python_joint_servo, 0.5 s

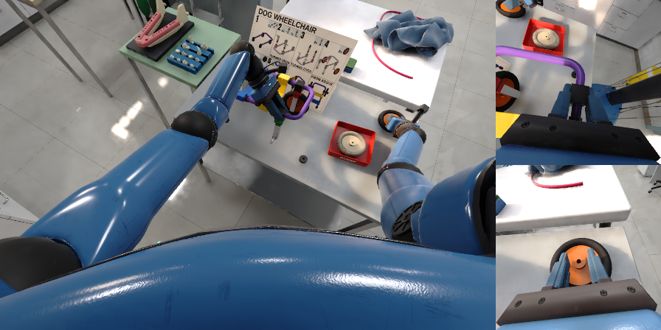R joints 48 35 34 48 -24 122, 598 -683 34, 74 -36 -57, -44 -90 0, 35. L joints -24 54 34 45 -102 87, 549 -162 198, -48 -54 -69, -82 56 14, 30. Torso joints 778. Base. Camera 91 -6 821, 41 -4 -91, -9 -100 0
right.servo_j([0.830, 0.614, 0.601, 0.838, -0.413, 2.132])
right.gripper.move(0.035)
left.servo_j([-0.420, 0.942, 0.600, 0.779, -1.775, 1.526])
left.gripper.move(0.030)
torso.move(0.778)
base.move(0.000, 0.000, 0.000)

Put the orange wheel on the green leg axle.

right.servo_j([0.830, 0.617, 0.598, 0.839, -0.413, 2.131])
right.gripper.move(0.000)
left.servo_j([-0.421, 0.937, 0.616, 0.776, -1.780, 1.531])
left.gripper.move(0.000)
